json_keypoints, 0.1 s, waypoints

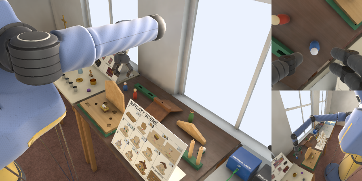R 833 116 166, 7 4 -100, -41 91 1, 49, tips 0 -37 177, 15 35 178, -15 35 178. Base. Camera -199 -813 1048, 63 50 -60, 61 -79 -1
{"arm": {"points": [824.1, 111.4, 285.8, 846.9, 85.0, 165.9, 818.8, 147.9, 166.5], "thumb": [0.0, -36.6, 177.0], "index": [15.2, 34.6, 178.1], "middle": [-15.2, 34.8, 178.2]}, "base": [0.0, 0.0, 0.000]}

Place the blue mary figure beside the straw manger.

{"arm": {"points": [834.8, 117.9, 253.1, 858.0, 87.9, 133.8, 835.9, 155.8, 133.8], "thumb": [0.0, -37.1, 177.0], "index": [15.2, 36.6, 178.1], "middle": [-15.2, 36.6, 178.2]}, "base": [0.1, 0.4, 0.001]}
